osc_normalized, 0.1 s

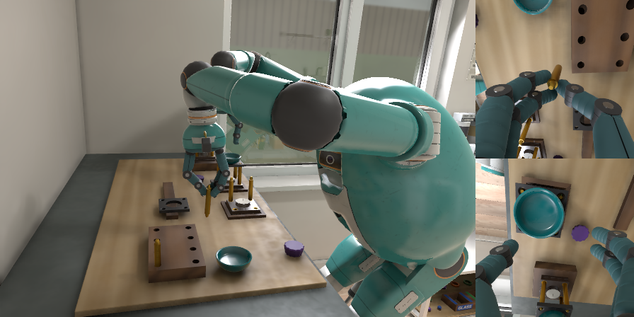R 422 -204 158, 0 1 -100, 96 29 0, 88, tips 0 -53 145, 12 52 147, -12 52 147. L 480 135 131, -10 1 -100, 99 -3 -10, 0, tips 0 9 145, 12 -12 147, -12 -4 145. Base. Camera 527 839 407, -15 -95 -28, -99 14 5

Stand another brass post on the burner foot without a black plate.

[0.052, -0.036, -0.084, -0.003, 0.006, 0.029, -0.43, 0.000, 0.000, 0.000, 0.000, 0.000, 0.000, 0.000, 0.000, 0.000, -0.102, -0.089, -0.010, 0.000, 0.000, 0.000, 1.00, 0.000, 0.000, 0.000, 0.000, 0.000, 0.000, 0.000, 0.000, 0.000, 0.000, 0.000, 0.000]
